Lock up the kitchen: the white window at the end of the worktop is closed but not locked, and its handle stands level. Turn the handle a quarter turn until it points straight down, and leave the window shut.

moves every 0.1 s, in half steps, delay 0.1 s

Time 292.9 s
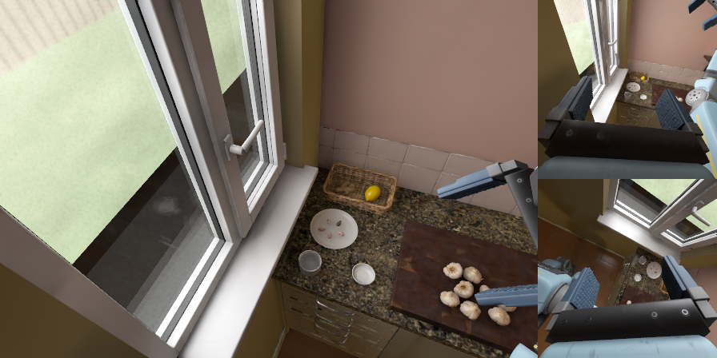C549 R541573291435573521487462592094e642601316 L463590217520507598597511480094e411668133

hold
R496508514504500500500
R487522537510498504495
R479536562514498504500
R473546582520496505497
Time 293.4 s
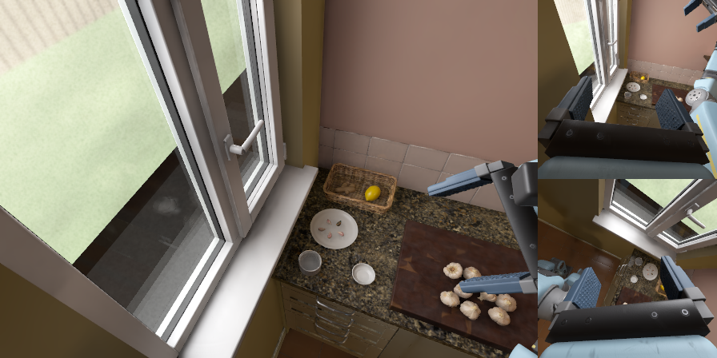C549 R539577295434571524486458590089e642603318 L463590217520507598597511480094e411668133

R470550592523496505500
R470550592525496506500
R469550589525498506500
R468550586524498507495
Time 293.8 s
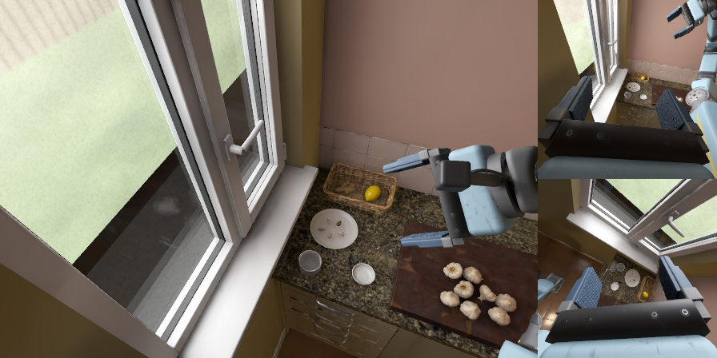C549 R532588315430563533486442580086e639616330 L463590218520507598597511480094e411668133

R466548587522496506500
R465548591523496505497
R465550591525498506500
R465548589525498506497
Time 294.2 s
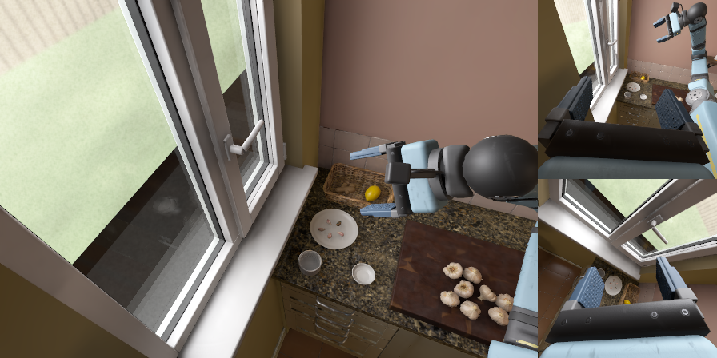C549 R525598335426554541487429569078e633634342 L463590217519507598597511480094e411668133

R463546587525496506500
R463546587524496507497e421632541
R462548589522498506500e424624528
R461548591523498505497e435612514
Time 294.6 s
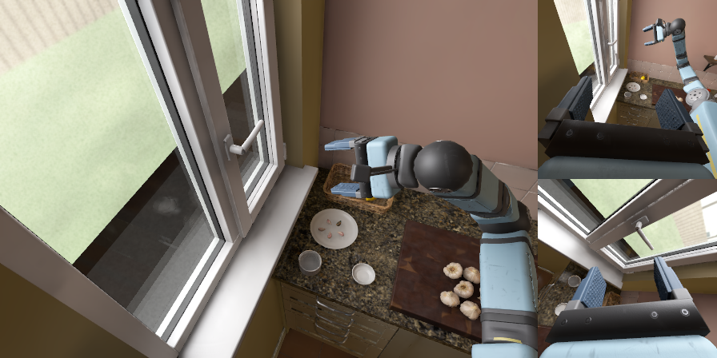C549 R517609354422542547489417554072e618660352 L463590217519507598597511480094e411668133

R460544588525498506500
R460542588524498507497
R458540587524498507500
R456540588525498506497
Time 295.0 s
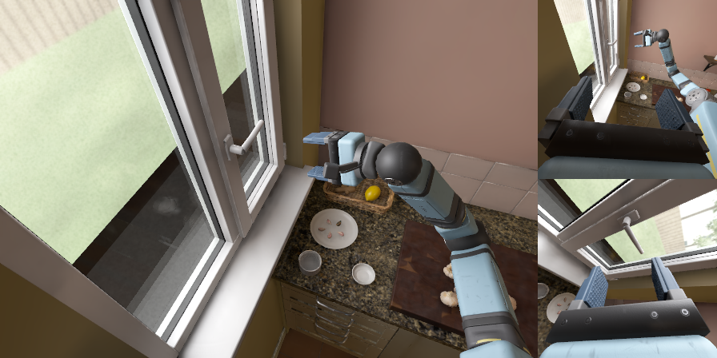C549 R508618373420529552492408539066e607682354 L463590217520507598597511480094e411668133

R453540588525496506500
R449538586522496506497
R446536584522498506500
R444532583524498507497e469520500
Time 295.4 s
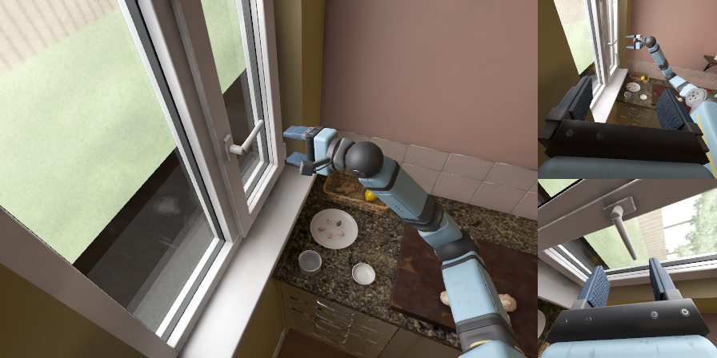C549 R497627392417517554495403522060e603691352 L463590217519507598597511480094e411668133

R439526580525496506500e458516503
R435522575524496507500
R434514565517498506500
R438506551512498503500
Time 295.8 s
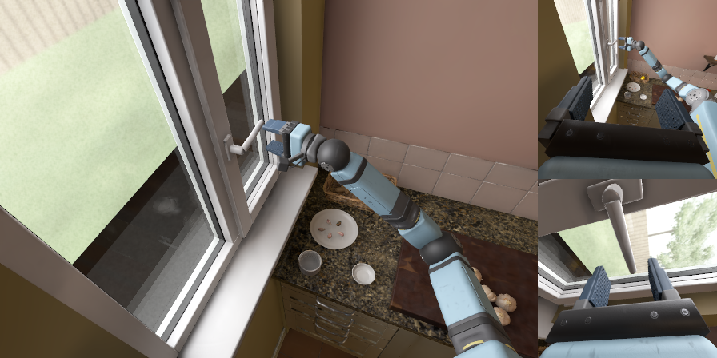C549 R483633409415503553499400504057e594695353 L463590217519507598597511480094e411668133

R452498536508500502500
R467498524503500502497
R482498515
hold
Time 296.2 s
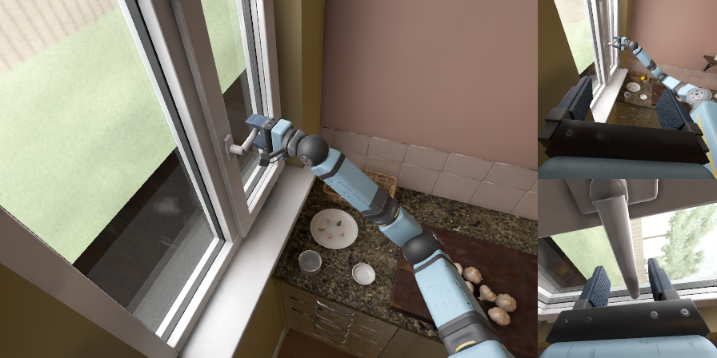C549 R473633416415500553500400499057e583694354 L462590217519507598597511480094e411668133

R501500503
R500500500498500499460
R500500500498500499460
R500500500500500500467
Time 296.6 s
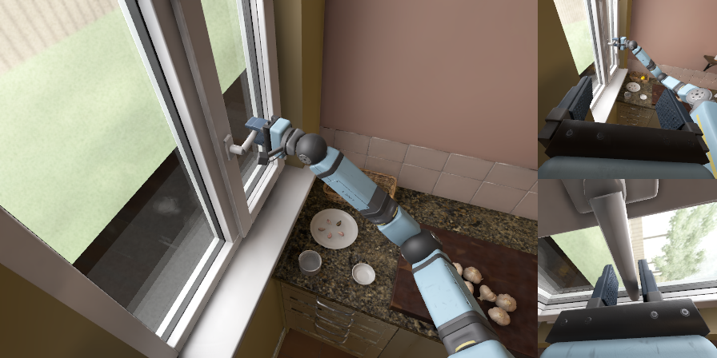C549 R472633416415500553500400500023e582694354 L463590217519507598597511480094e411668133

hold
hold
hold
hold
R496510502497500501500
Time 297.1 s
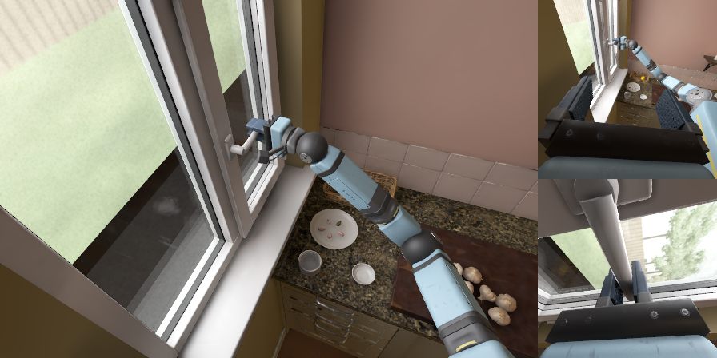C549 R473632416415500553500400500016e582693354 L463590217520507598597511480094e411668133

R492520502485500505500
R486530503471500513500
R484540500462500516500e472540485
R486546496459498517500e475542483
